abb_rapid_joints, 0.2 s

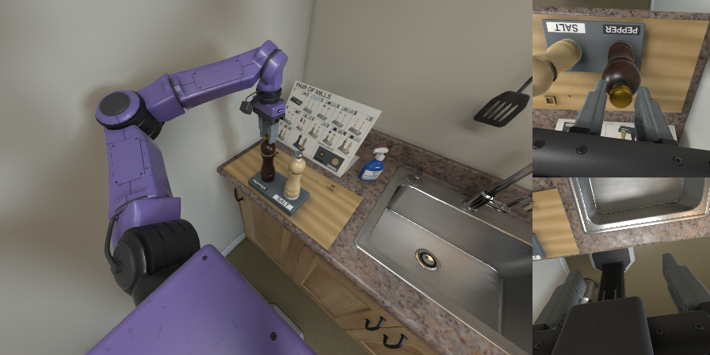R joints 143 0 18 27 57 -159 78, 553 -199 487, 0 0 -100, 0 -100 0, 94. L joints 137 65 58 97 67 123 155, 485 370 254, 0 0 -100, 18 98 0, 34. Torso joints 805. Base. Head 41 49. Camera 109 52 604, 50 43 -75, 66 -75 0
T_ROB_R: MoveAbsJ [142.5,-0.1,17.6,26.6,57.4,-158.5,77.9], vmax, fine, tool0;
T_ROB_R: g_MoveTo 94.0;
T_ROB_L: MoveAbsJ [136.7,65.0,57.8,96.9,66.7,122.8,154.8], vmax, fine, tool0;
T_ROB_L: g_MoveTo 34.5;
Set_torso [804.8];
Set_base [0.0,0.0,0.0];
Set_head [41.0,48.7];

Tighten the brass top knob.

T_ROB_L: MoveAbsJ [136.8,65.1,57.8,97.0,66.8,122.9,155.3], vmax, fine, tool0;
